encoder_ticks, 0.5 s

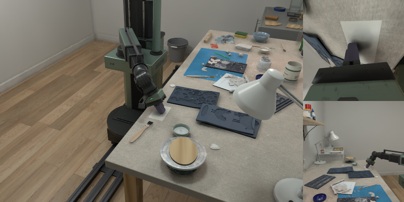R joints -36 91 91 27 -72 31, 519 441 15, 0 54 -84, 1 -84 -54, 0. Torso joints 459. Base. Camera 1557 838 792, -77 -34 -54, -40 91 1
1637,91,91,2358,1233,2405,0,459,0,0,2048

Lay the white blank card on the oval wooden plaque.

1671,80,80,2358,1211,2374,0,460,0,0,2047
